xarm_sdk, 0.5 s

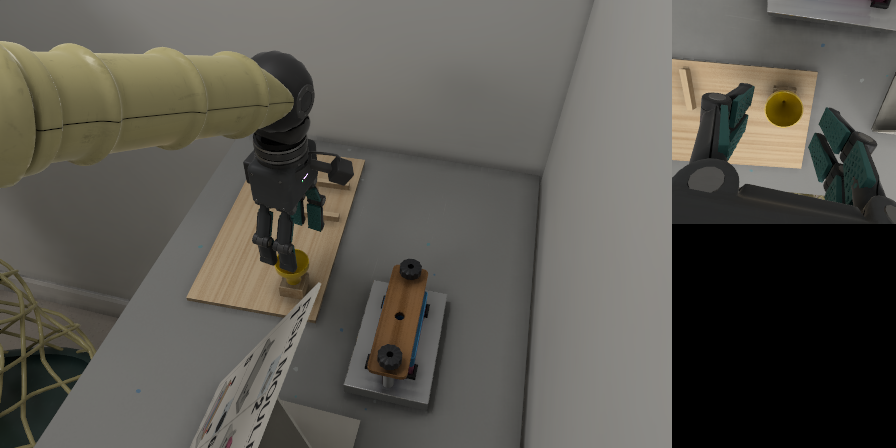R 737 -123 122, 1 0 -100, -48 -87 0, 70. Camera 772 -684 711, 3 70 -71, 100 -7 -2
arm.set_servo_cartesian([737.1, -123.1, 121.7, -179.8, -0.5, -29.0])
arm.set_gripper_position(531)

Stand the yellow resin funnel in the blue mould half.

arm.set_servo_cartesian([733.6, -122.3, 115.7, -179.7, -0.2, -29.0])
